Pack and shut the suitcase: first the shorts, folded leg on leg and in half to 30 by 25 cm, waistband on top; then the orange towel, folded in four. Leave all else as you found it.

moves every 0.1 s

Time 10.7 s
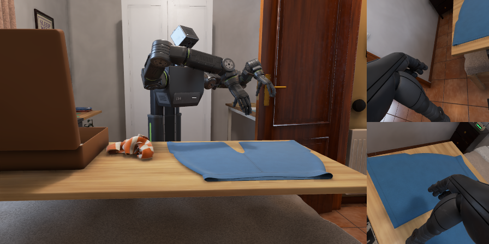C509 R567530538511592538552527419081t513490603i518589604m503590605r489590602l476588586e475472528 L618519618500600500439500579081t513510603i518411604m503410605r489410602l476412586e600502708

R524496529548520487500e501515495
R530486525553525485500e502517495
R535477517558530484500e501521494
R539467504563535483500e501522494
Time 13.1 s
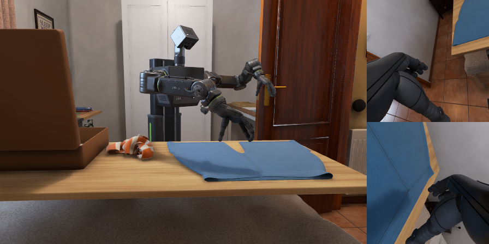C509 R541547451501586449600500503081t513490603i518589604m503590605r489590602l476588586e464503521 L618518618500600500439500579081t513510603i518411604m503410605r489410602l476412586e600502708

R473493506519506500500
R483495505512504500500
R491497503506502500500
hold
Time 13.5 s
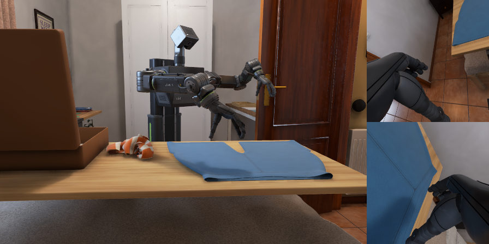C509 R534545453499594465600500497081t513490603i518589604m503590605r489590602l476588586e461501521 L618518618500600500439500579081t513510603i518411604m503410605r489410602l476412586e600502708

hold
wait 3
R498501501
hold
hold
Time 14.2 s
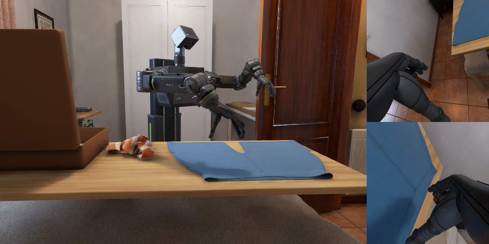C509 R534545453499594466600500497081t513490603i518589604m503590605r489590602l476588586e461501521 L618518618500600500439500579081t513510603i518411604m503410605r489410602l476412586e600502708

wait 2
L499501501
L499503501500501501500
L500506502500502503500
L500510503500504505500
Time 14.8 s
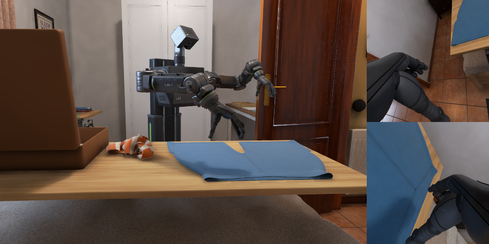C509 R534545453499594466600500497081t513490603i518589604m503590605r489590602l476588586e460501521 L618519618498600500440499580081t513510603i518411604m503410605r489410602l476412586e600503708

L500514504500506506500e499511499
L499518503499508508500e499516498
L497522500498510510500e499521497
R499500501 L495525497497513512500e499523496
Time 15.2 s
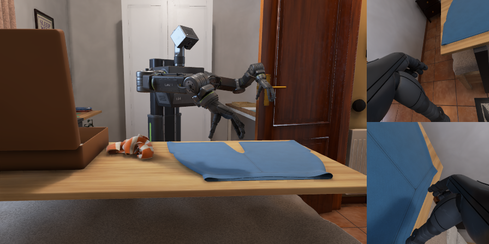C509 R534545453499594466600500497081t513490603i518589604m503590605r489590602l476588586e461501521 L618526619488599500448494585081t513510603i518411604m503410605r489410602l476412586e599509708

L491527492496516513500e501526491
L487529485494519513500e502530487
L481529477491523514500e504531480
L475528469489527514500e506532473
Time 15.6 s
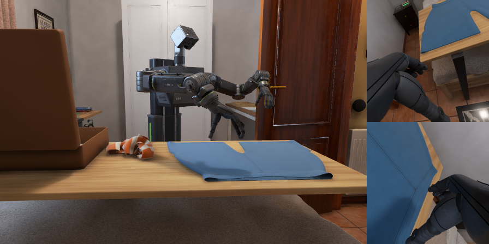C509 R534545453499594466600500497081t513490603i518589604m503590605r489590602l476588586e460501521 L613535613472596498471494595081t513510603i518411604m503410605r489410602l476412586e599519704

L469525460487530513500e509532465
L462521452485533511500e511530457
L456516446483536510500e513526449
L449510442481538508500e514519442
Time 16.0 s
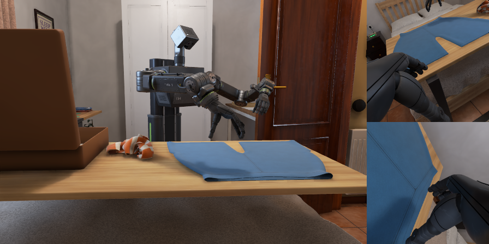C509 R534545453499594466600500497081t513490603i518589604m503590605r489590602l476588586e460501521 L600542597457590497510508599081t513510603i518411604m503410605r489410602l476412586e602530691

L444505440481540506500e515511436
L440501441481540503500e515502431
L439498444482540500500e515491429
L439497449483538497500e513481429
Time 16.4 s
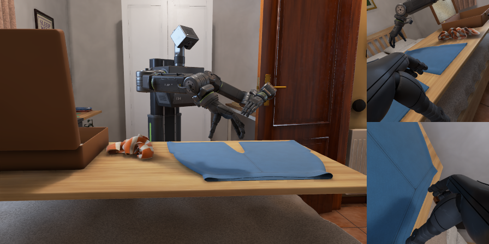C509 R534545453499594466600500497081t513490603i518589604m503590605r489590602l476588586e460501521 L580542577453588500553529580081t513510603i518411604m503410605r489410602l476412586e607532669

L442497456485537494500e511471431
L447499463487534491500e508463435
L455501469489531489500e505455440
L465503474490528487500e501451446
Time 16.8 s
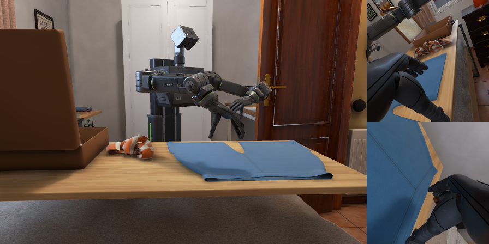C509 R534545453499594466600500497081t513490603i518589604m503590605r489590602l476588586e460501521 L562542564463593504582531547081t513510603i518411604m503410605r489410602l476412586e610522646

L475505479492525486500e498448453
L485506483493522485500e495448460
L494506486494518484500e493450467
Re503497500 L502505488495515484500e491452472
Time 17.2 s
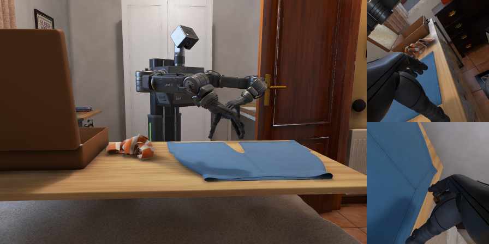C509 R534545453499594466600500497081t513490603i518589604m503590605r489590602l476588586e460501521 L558544559478597504595520525081t513510603i518411604m503410605r489410602l476412586e609505632

L508504491496512485500e490456477
L511502493497509487500e490461482
L512500494497507489500e491466488
L510500496497505491500e493475492
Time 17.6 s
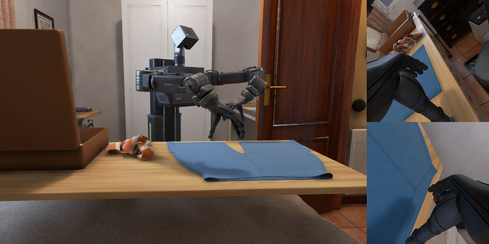C509 R534545453499594466600500497081t513490603i518589604m503590605r489590602l476588586e460500521 L562545555495600501599504511081t513510603i518411604m503410605r489410602l476412586e605492625

L508500498498503494500e495483495
L504500500499502496500
hold
L500500501
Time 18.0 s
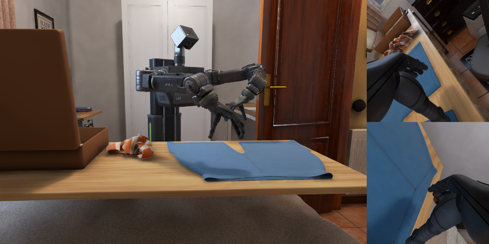C509 R534545453499594466600500497081t513490603i518589604m503590605r489590602l476588586e460500521 L564545554500600500600500509081t513510603i518411604m503410605r489410602l476412586e604488624

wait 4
L500501502
hold
hold
L500501502 B502502500
B509507501
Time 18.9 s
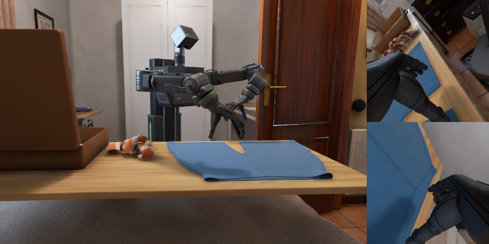C509 R534545453499594466600500497081t513490603i518589604m503590605r489590602l476588586e460500521 L564544555500600500600500509081t513510603i518411604m503410605r489410602l476412586e605487624

B518515502
B528524503
B537531504
B544537505
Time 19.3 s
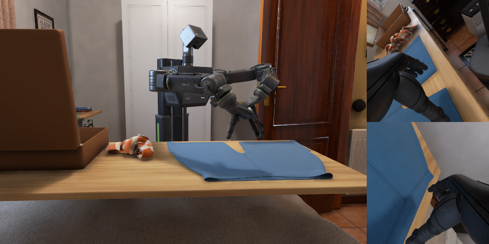C509 R552545450499594466600500498081t513490603i518589604m503590605r489590602l476588586e475500518 L581545552500600500600500510081t513510603i518411604m503410605r489410602l476412586e618488622

L500501501 B548541506
B551543506
B552544505
B551543505
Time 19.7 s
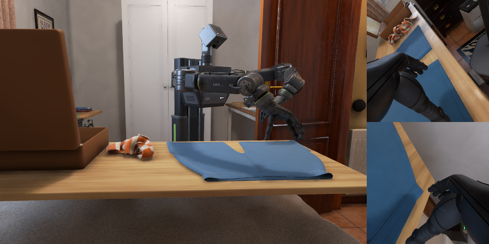C509 R578545446500594466600500499081t513490603i518589604m503590605r489590602l476588586e503500512 L606545548500600500599500511081t513510603i518411604m503410605r489410602l476412586e645488619

B547540505
B541534505
B534528504
B525521503
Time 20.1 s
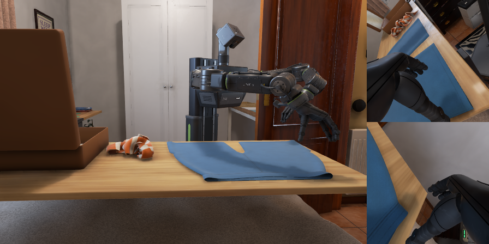C509 R605545443500594466600500501081t513490603i518589604m503590605r489590602l476588586e526500508 L631545545500600500599500512081t513510603i518411604m503410605r489410602l476412586e667487617

B515513502
B506505501
hold
hold
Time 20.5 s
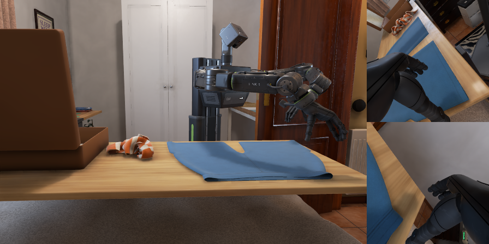C509 R608544442500594466600500501081t513490603i518589604m503590605r489590602l476588586e532500507 L634544545500600500599500513081t513510603i518411604m503410605r489410602l476412586e672487616

hold
hold
hold
hold
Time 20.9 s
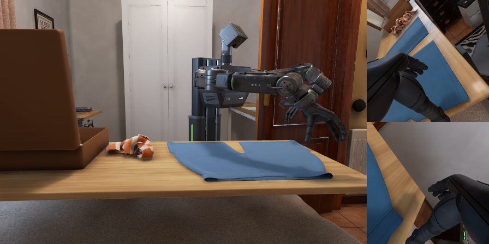C509 R609545442500594466600500501081t513490603i518589604m503590605r489590602l476588586e532500507 L634545545500600500599500513081t513510603i518411604m503410605r489410602l476412586e672488616

hold
R499500502
hold
hold
R500503501t500501500i500499500r500499500l500499501 L500504501t500499500i500501500r500502500l500501501
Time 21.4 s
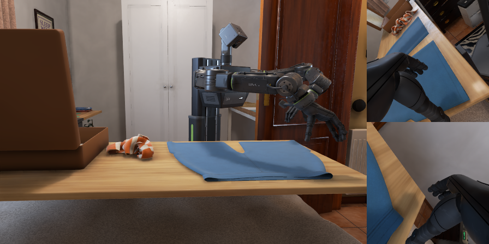C509 R609545442500594466600500501081t513490603i518589604m503590605r489590602l476588586e532500507 L634545545500600500599500513081t513510603i518411604m503410605r489410602l476412586e672488616

R500506501t500508502i500496501m500498500r500496500l500498501 L500507501t500492502i500504501m500502500r500504500l500502501
R501510500t500502501i500498501r500498500l500499501 L500511501t500498501i500502501r500502500l500501501
R501513500t500509502i500495501r500495500l500497502 L500513501t500491502i500505501r500504500l500503502
R501515500t500518502i500490502m500496501 L501516501t500482502i500510502m500504501
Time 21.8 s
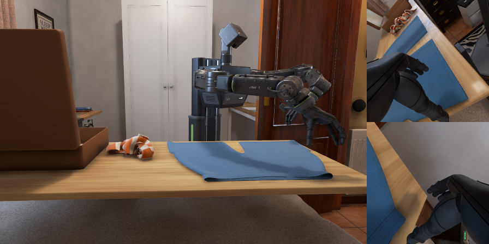C509 R609548442500594466600500501076t513497605i518584606m503588605r490585602l476585587e533502507 L634548545500600500599500513076t513503605i518416606m503412605r490415602l476415587e672489615

R501517499t500504500i500495500m500495500r500496500l500498501 L501517501t500496500i500505500m500505500r500505500l500502501
R501517499r500496500l500497502 L501518501r500504500l500503502
R502518499t500496498i500500499m500496499r500495500 L500519501500501500500t500505498i500500499m500504499r500505500
R502519499t500500499i500498500m500495500r500495500l500497501 L501520501t500500499i500502500m500505500r500504500l500503501
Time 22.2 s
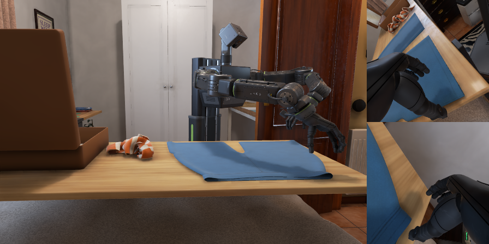C509 R609554441500594466600500501067t513501605i518579605m503582605r490580602l476581589e535505507 L635554544500600500599500512068t513500605i518421605m503418605r490420602l477419589e672493615

R502520499t500503500i500496500m500495500r500495500l500495502 L501520502t500497500i500504500m500505500r500505500l500505502e498506495
R502520499t500503500i500496500m500495500r500496500 L501520502t500496500i500504500m500505500r500505500
R502519499t500505500i500496500m500495500r500495500l500496501 L500519501t500495500i500504500m500505500r500505500l500504501
R501518499i500496500m500495500r500496500 L500519501t500496500i500504500m500505500r500504500
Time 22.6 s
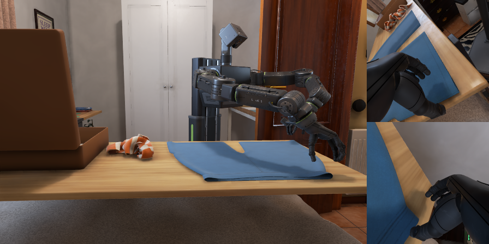C509 R610561440500594466600500501057t513505605i518574606m503575605r490574602l477573592e539509509 L635561545500600500599500512057t513495605i518426606m503425605r490426602l477427592e672496614

R502518499t500504500i500496500m500495500r500495500l500497500 L500518501t500496500i500504500m500505500r500505500l500503500
R501516499t500504500i500496500m500495500l500499499 L501517501t500496500i500504500m500505500l500501499
R501515500t500506500i500498500m500499500r500496500l499499499 L500515501499501500500t500494500i500502500m500501500r500504500l499501499
R500513500t501519498i500491500m500495500l499501499 L500514501t501481498i500509500m500505500l499499499
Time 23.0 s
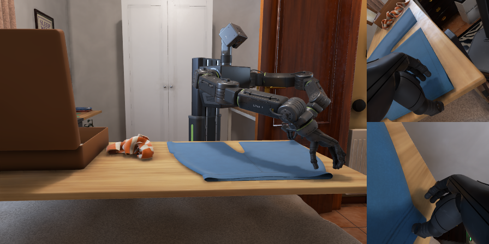C509 R611566439500594466600500501047t513511605i518570606m504571605r490569602l478568594e544512510 L635566544500600500599500511047t513489605i518430606m504429605r490431602l478432594e671499613

R501511501t500501500i500499500m500499500l499503498 L500511501t500499500i500501500m500501500l499497498
R500507501t501513498i500491499m500494499l499502498 L500508501500500500500t501487498i500509499m500507499l499498498
Rt499492501i500502500m500499500 Lt499508501i500498500m500501500
R499501502l500498499 L500501501l500502499
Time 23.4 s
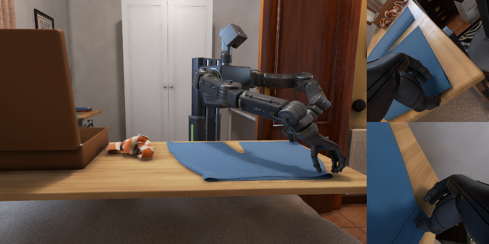C509 R611569439500594466600500501033t513520604i518564605m504567605r490568602l477568593e547514511 L635569544500600500599500511032t513480604i518436605m504434605r490432602l477432593e671501613

Ri500504500l500501499 Li500496500l500499499
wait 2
Rl500501500 Ll500499500
hold
R500499503
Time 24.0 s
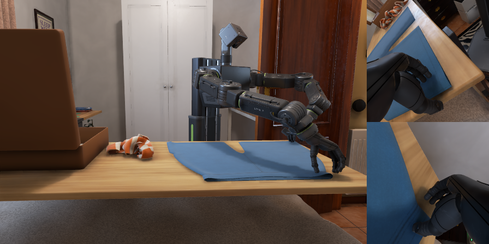C509 R611569439500594466600500501044t512511605i518568605m504568605r490568602l477570592e546514511 L635568544500600500599500511044t512489605i518432605m504433605r490432602l477430592e671501613

hold
hold
hold
R500501502 L500503501
R499503502 L500504501
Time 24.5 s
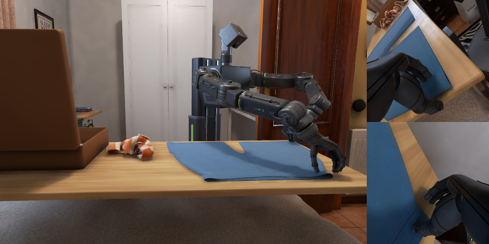C509 R611569439500594466600500501044t512511605i518568605m504568605r490568602l477570592e546514511 L635568544500600500599500511044t512489605i518432605m504433605r490432602l477430592e671501613

R499504502 L500505501
R499505502 L500506501
R499505502 L499506501
R500505502 L499506501
